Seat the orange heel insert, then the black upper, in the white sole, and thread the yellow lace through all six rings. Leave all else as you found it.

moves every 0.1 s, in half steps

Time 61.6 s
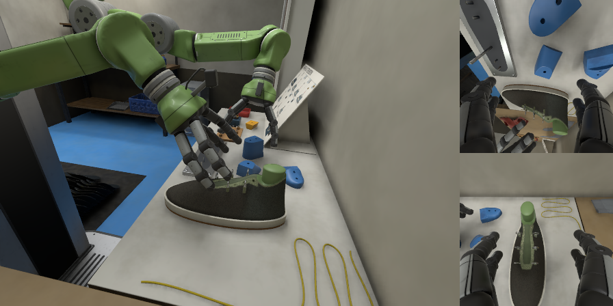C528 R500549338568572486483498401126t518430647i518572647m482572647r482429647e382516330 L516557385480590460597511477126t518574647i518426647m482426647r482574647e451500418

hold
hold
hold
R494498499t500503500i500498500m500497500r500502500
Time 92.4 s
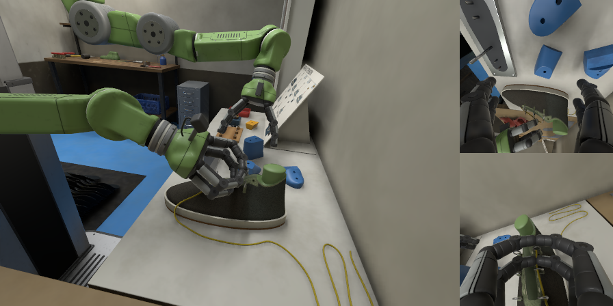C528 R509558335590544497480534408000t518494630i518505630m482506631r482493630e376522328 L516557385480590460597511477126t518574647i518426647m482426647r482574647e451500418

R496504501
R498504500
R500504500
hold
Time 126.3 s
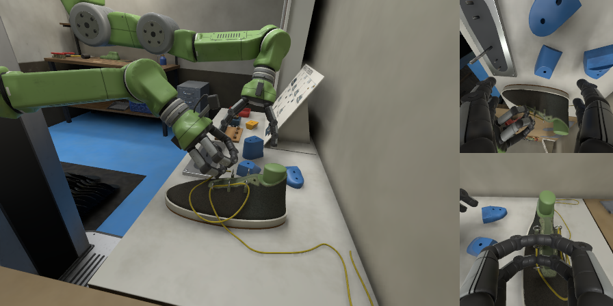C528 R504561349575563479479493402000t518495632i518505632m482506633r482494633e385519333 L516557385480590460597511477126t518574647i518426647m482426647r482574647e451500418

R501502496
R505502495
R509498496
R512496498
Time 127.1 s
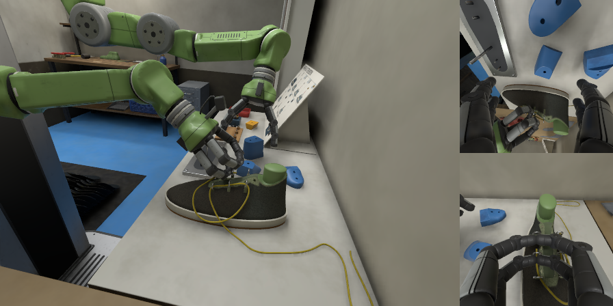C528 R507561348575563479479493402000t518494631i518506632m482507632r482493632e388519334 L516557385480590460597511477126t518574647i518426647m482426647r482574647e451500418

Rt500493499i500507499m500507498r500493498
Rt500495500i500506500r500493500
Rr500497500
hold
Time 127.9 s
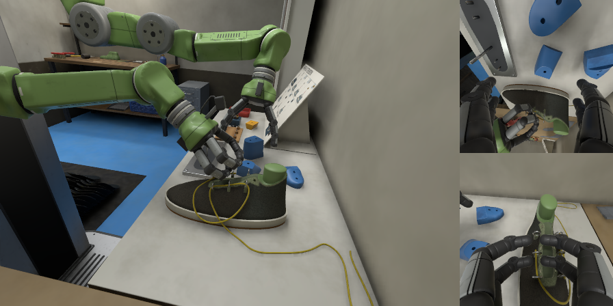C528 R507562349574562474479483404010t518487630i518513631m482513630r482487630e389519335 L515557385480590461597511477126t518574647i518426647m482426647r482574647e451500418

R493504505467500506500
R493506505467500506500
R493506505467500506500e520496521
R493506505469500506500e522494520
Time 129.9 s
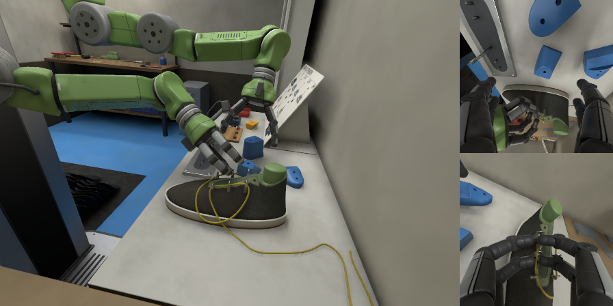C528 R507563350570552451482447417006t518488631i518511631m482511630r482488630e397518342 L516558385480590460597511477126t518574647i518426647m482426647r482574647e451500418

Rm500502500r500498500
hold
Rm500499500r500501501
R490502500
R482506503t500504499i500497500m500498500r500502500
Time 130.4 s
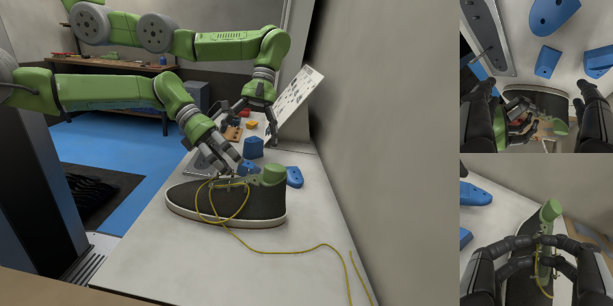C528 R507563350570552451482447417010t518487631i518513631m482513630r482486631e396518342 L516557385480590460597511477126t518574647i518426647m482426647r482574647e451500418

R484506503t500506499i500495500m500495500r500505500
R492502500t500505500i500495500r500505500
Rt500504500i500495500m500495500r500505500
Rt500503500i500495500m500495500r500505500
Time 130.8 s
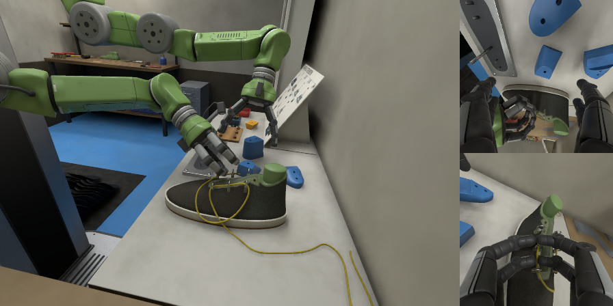C528 R505564350570552451482447417000t518493631i518508631m482509630r482491631e395519341 L515557385480590460597511477126t518574647i518426647m482426647r482574647e451500418

Rt500499500i500499500m500499500r500501500
R500498498t500502498i500496497m500496497r500504497
R506494497t500505497i500492495m500492496r500508495
R513490495t500506496i500491494m500491494r500510494
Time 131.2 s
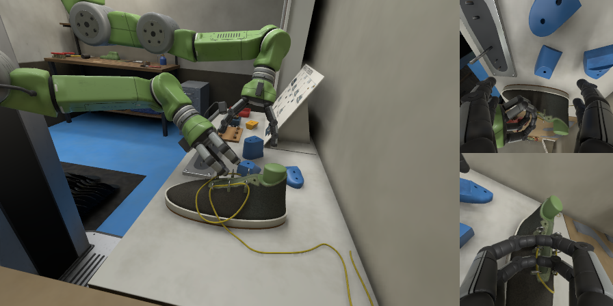C528 R506563350570552451482447417000t518494630i518505630m482507630r482493630e396519342 L516557385480590460597511477126t518574647i518426647m482426647r482574647e451500418

R511492496t500503498i500495497m500495497r500506497
R504496497t500497500i500502499m500501499r500499499
Rt500494501i500507501m500506501r500495500
Rt500494501i500507501m500506500r500494500
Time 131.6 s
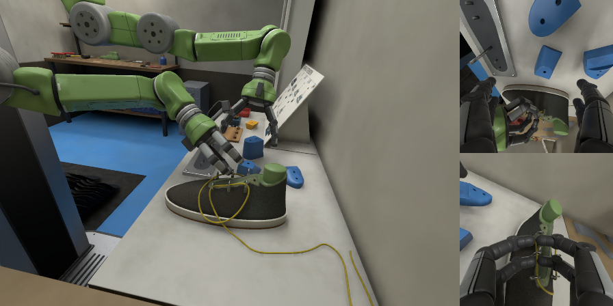C528 R507563349570552451482447417003t518490630i518509630m482510630r482490630e397518342 L516557385480590460597511477126t518574647i518426647m482426647r482574647e451500418

hold
Rm500502500
hold
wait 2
R499488504502500500500
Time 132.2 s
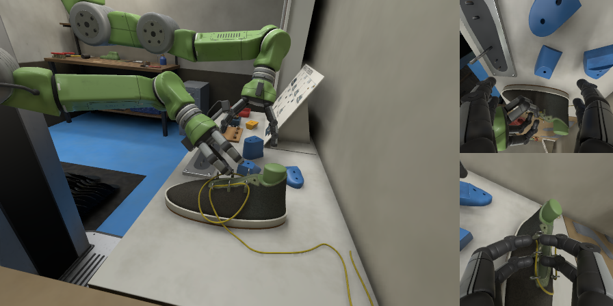C528 R507563349570552451482447417010t518487631i518513631m482513630r482487631e397518342 L516557385480590460597511477126t518574647i518426647m482426647r482574647e451500418

R500480508504500501500
R506474509504500501500
R513476506504502501500
R522484500
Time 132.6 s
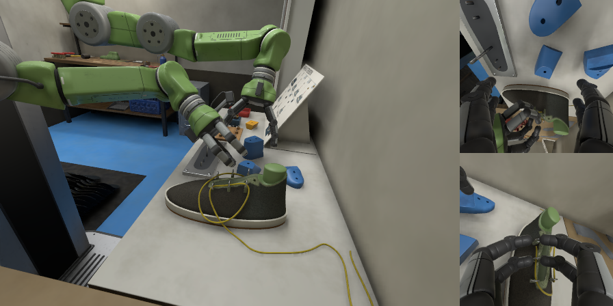C528 R510558351569554453482449416010t518487631i518513631m482513630r482487631e398517343 L515557385480590460597511477126t518574647i518426647m482426647r482574647e451500418

R527498495
R519510490
R506514489
R498516488
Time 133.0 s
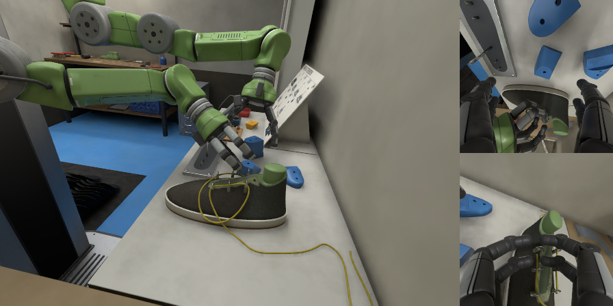C528 R513560350569554452482449416010t518487631i518513631m482513630r482487630e402516344 L516558385480590460597511477126t518574647i518426647m482426647r482574647e451500418

R494512491t500504500i500497500m500497500r500503500
R495508495t500506500i500495500m500495500r500505500
Ri500495500
Rt500504500i500495500m500495500r500505500
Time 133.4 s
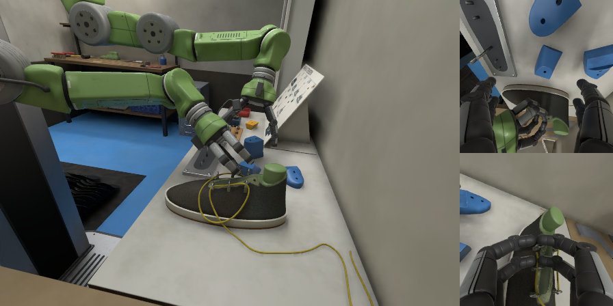C528 R513562349569554453482449416000t518493631i518508631m482509630r482491631e401517343 L516557385480590460597511477126t518574647i518426647m482426647r482574647e451500418

Rt500504500i500495500m500495500r500505500
R502496498t500500499i500498498m500498499r500502499
R504496497t500501498i500496497m500497498r500503498
Rt500499498i500499497m500500498r500501498
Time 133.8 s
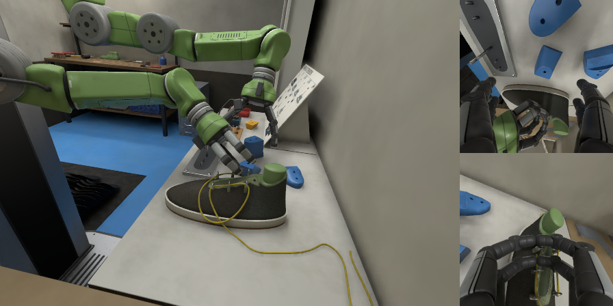C528 R514562348569554453482450416000t518493631i518506630m482507630r482493630e402517343 L516557385480590460597511477126t518574647i518426647m482426647r482574647e451500418

Rt500497500i500503500m500503500r500497500
Rt500494501i500506501m500506501r500494501
Ri500506501r500494501
hold
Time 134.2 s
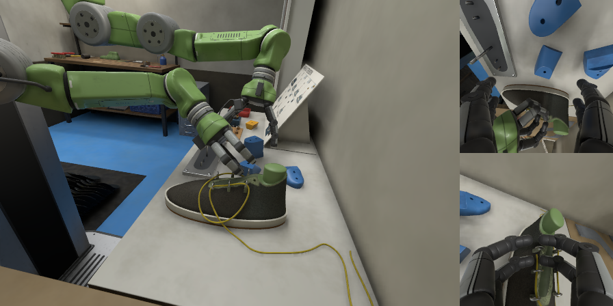C528 R514562349569554453482449416008t518488631i518512631m482512631r482488631e402517343 L516557385480590460597511477126t518574647i518426647m482426647r482574647e451500418

Rm500502500
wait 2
R494500501
R492500502t500504500i500497500m500497500r500503500
Rt500506500i500495500m500495500r500506500
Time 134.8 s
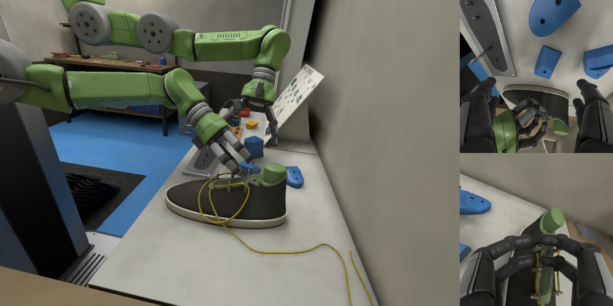C528 R513562349569554453482449416009t518488631i518512631m482513631r482487631e401517343 L516557385480590460597511477126t518574647i518426647m482426647r482574647e451500418

Ri500495500m500495500
R498498498t500504500i500495500m500495500r500506500
R498498498502500500500t500500499i500499499m500499499r500501499
R495494497509498494500t500502498i500496497m500496497r500504497
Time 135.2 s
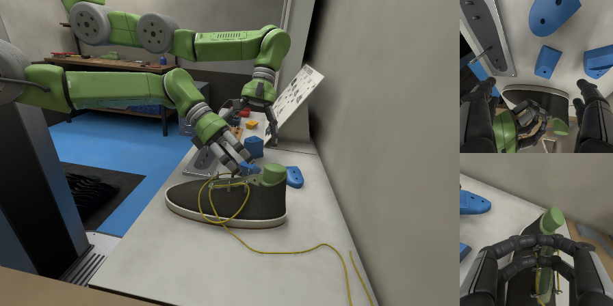C528 R513562349569555453482450415000t518493631i518507631m482508631r482493631e401517343 L516557385480590460597511477126t518574647i518426647m482426647r482574647e451500418

R495492497518498486500t500505496i500492495m500492495r500508495
R493490495527496481500t500507496i500489494m500489494r500511494
R493488493532496477500t500504498i500493497m500493497r500507497
R492488491532496477500t500501500i500498500m500498500r500502499
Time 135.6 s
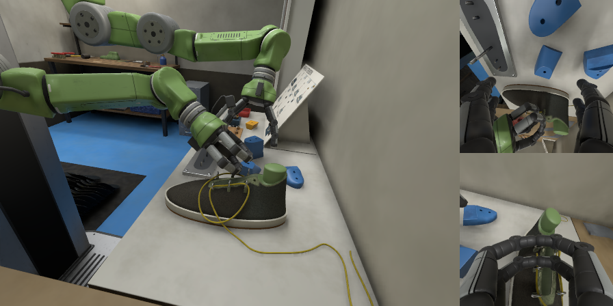C528 R512560348577553464479468408000t518494630i518505629m482506630r482494630e394519338 L516557385480590460597511477126t518574647i518426647m482426647r482574647e451500418

R495488493532494477500t501500500i500499500m500498499
R495490495528496478500t500500499i500499499
R495492497523496483500t500501499
R498496498512498490500m500498499
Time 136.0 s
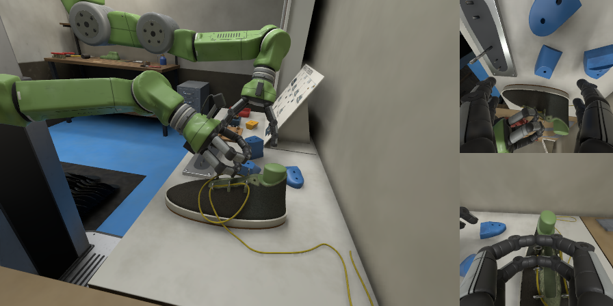C528 R512558348585548477479491403000t518493630i518506630m482507630r482494630e387522334 L516557385480590460597511477126t518574647i518426647m482426647r482574647e451500418

R498498498
Ri500498499
Rr500502499
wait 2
Rt500501499i500499499m500499499r500501499
Rt500498500i500502500m500503500r500497500
Rt500494500i500506500m500506500r500493500
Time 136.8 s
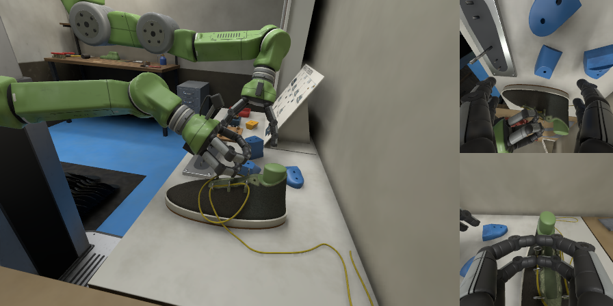C528 R512558348586547478479493403000t518493630i518507630m482507630r482493630e386522333 L516557385480590460597511477126t518574647i518426647m482426647r482574647e451500418

Rt500494501i500507501m500507501r500493501
Ri500505501
Rm500502500r500498500
R498494500
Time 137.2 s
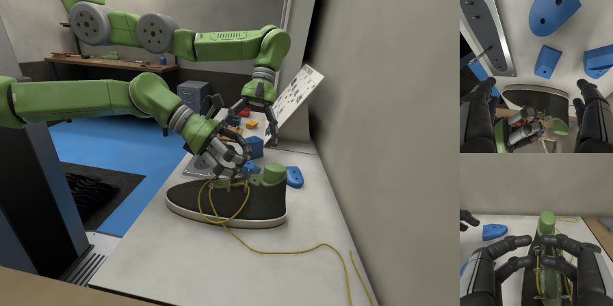C528 R512558348586547478479493403010t518487631i518513631m482514631r482487631e386522333 L516557385480590460597511477126t518574647i518426647m482426647r482574647e451500418

R496488501500500502500m500499500
R492488500504500509500
R484494499506502523500
R478498500506502531500
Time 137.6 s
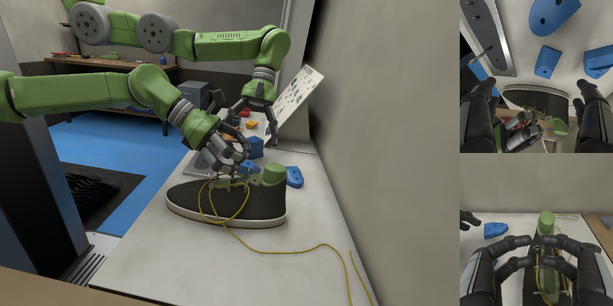C528 R510556348582554479479493402010t518487631i518513631m482513631r482487631e387520333 L516557385480590460597511477126t518574647i518426647m482426647r482574647e451500418

R478498502506502531500
R484500503504502522500e517472505 Le502502500
R492498502
R496498501501500504500
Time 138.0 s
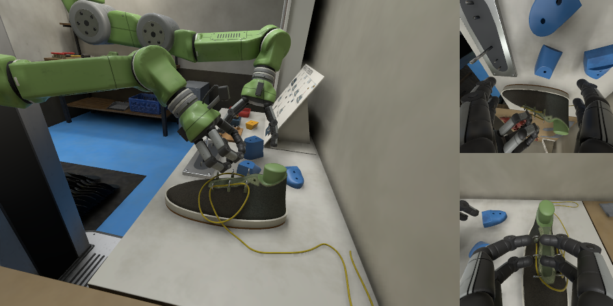C528 R507557348572566479479493402010t518487631i518513631m482513631r482487631e389515334 L516557385480590460597511477126t518574647i518426647m482426647r482574647e451500418

hold
R498498498
hold
hold
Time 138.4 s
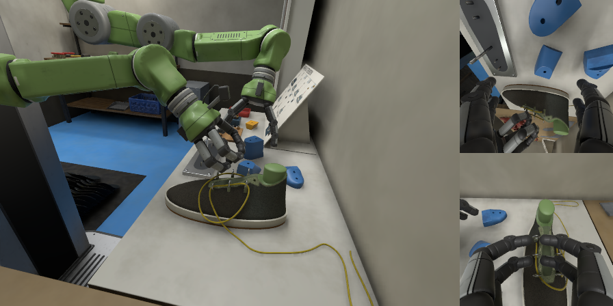C528 R507557348572567480479493402010t518487631i518513631m482513631r482487631e389515334 L516557385480590460597511477126t518574647i518426647m482426647r482574647e451500418

R499500504488500500500
R500500508474500503500
R502502512460498506500
R503502514454498505500
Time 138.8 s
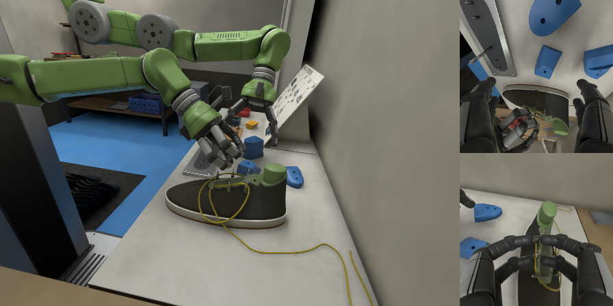C528 R507557350570563467481472406010t518487631i518513631m482513631r482487631e393515337 L515557385480590461597511477126t518574647i518426647m482426647r482574647e451500418

R505502513454498503500
R508500511458498504500
R516502501472500503500
R525504493
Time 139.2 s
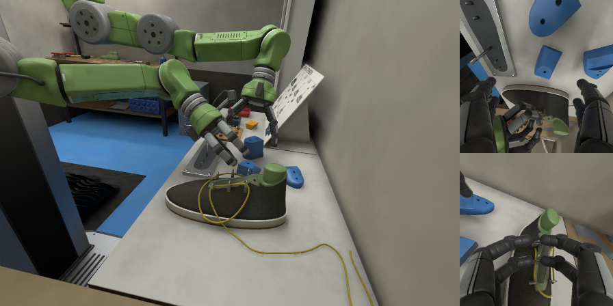C528 R511558351569554452482449416010t518487631i518513631m482513631r482487631e399515343 L516557385480590460597511477126t518574647i518426647m482426647r482574647e451500418

R520510488498500500500
R510514488
R500514488
R496512491t500503500i500497500m500497500r500503500
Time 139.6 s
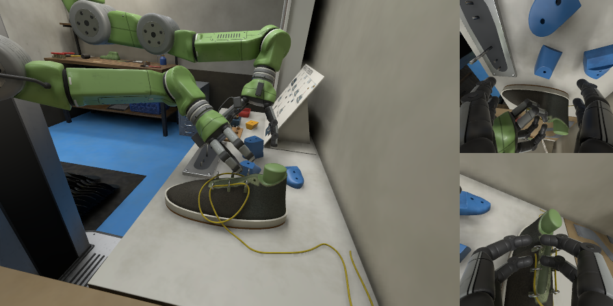C528 R513561349569554452482448416010t518487631i518513631m482513631r482487631e402515343 L516557385480590460597511477126t518574647i518426647m482426647r482574647e451500418

R495508495t500505500i500495500m500495500r500505500
Rt500505500i500495500m500495500r500505500
Rt500504500i500495500m500495500r500505500
Rt500504500i500495500m500495500r500505500
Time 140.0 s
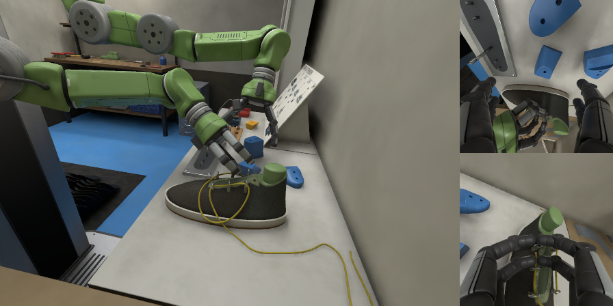C528 R513562348569554452482448416000t518492631i518507631m482507631r482492631e401516343 L516557385480590460597511477126t518574647i518426647m482426647r482574647e451500418

Rt500504500r500504500
Rt500502498i500496498m500496498r500504498
R500498498t500505496i500492495m500492495r500508495
Rt500506496i500490494m500490494r500510494
R500498498t500503497i500494496m500494496r500506496
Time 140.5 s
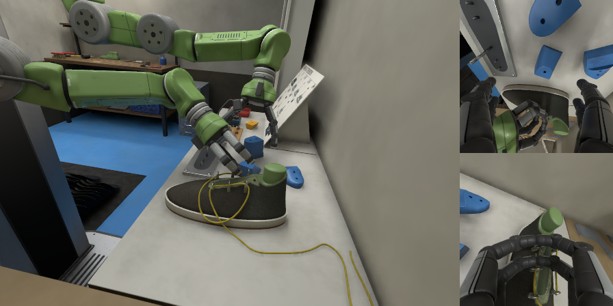C528 R513562348569554452482449416000t518494630i518505631m482505631r482494630e402516343 L516557385480590460597511477126t518574647i518426647m482426647r482574647e451500418

Rt500497500i500502499m500502499r500498499
Rt500493500i500507500m500507500r500494500
Rm500507500r500494500
hold
